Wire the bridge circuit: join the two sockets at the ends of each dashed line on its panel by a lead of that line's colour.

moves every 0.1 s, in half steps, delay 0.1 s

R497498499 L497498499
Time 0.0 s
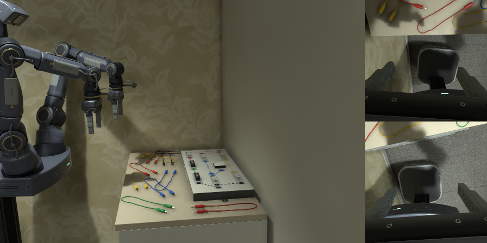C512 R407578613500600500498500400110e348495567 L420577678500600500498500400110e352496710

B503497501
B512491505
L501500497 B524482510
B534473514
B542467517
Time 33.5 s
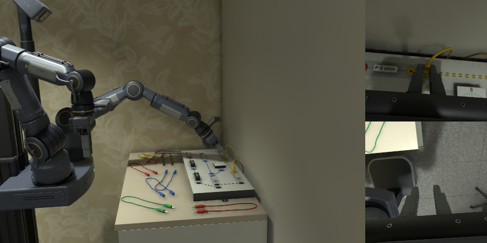C512 R425577516501600500509500400025e353496541 L550624664565576506509500400011e443543666

L494524502501500504500
L491516501
L489518502501500504500
L489522502500500507500
L491524504
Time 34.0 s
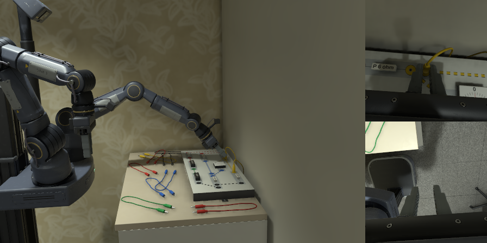C512 R425577516501600500509500400025e353496541 L550627664565576506509500400011e444544665

L489528502
L489532502
L488534503501498509500
L486532505500498510500
L485536506
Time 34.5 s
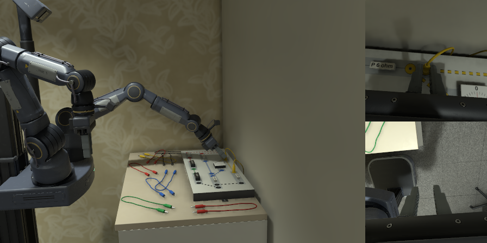C512 R425577516501600500509500400025e354496541 L550629664565576506509500400011e444545665

R499498503 L485540506501500512500
L499500503500500500500
hold
R498498501
hold
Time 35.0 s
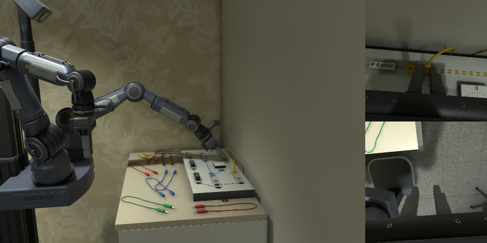C512 R425577517501600500509500400025e354496541 L550629664564576506509500400011e444545665

hold
L499496503
L499494503
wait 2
L499494503500500500514
hold
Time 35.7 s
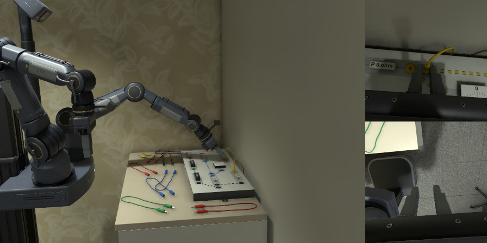C512 R425577516501600500509500400025e353496541 L550629664564577506509500400011e444545665

hold
L498494501501500497500
hold
hold
L496492501502502503500
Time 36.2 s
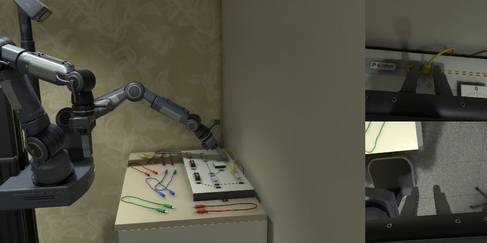C512 R425577516501600500509500400025e353496541 L550628664565576506509500400025e444544666

L486480500508508509500
L476470500513514513500
L466464496517520518500
L459460497522522521500
L453462495522524521500
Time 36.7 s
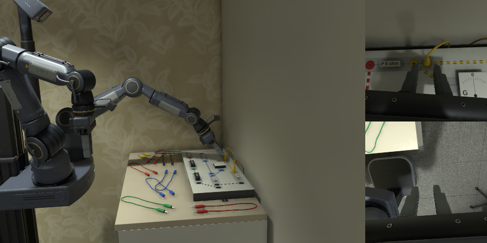C512 R425577516501600500509500400025e353496541 L545622664557582507497511401025e442539667

L449468493520522523500
L448472494520522523500
L448476492522522521500
L446480491522522521500
L444482489522524521500
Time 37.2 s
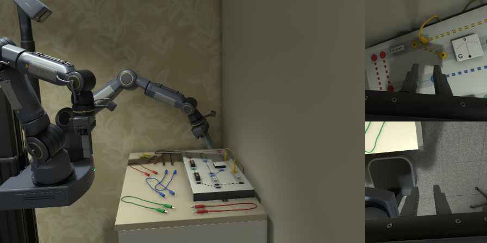C512 R425577516501600500509500400025e353496541 L531614662542590514473527408025e437530666

L444486489520522523500
L443488488521522524500
L442490489523522523500
L442494489522524521500
L443498488520524523500
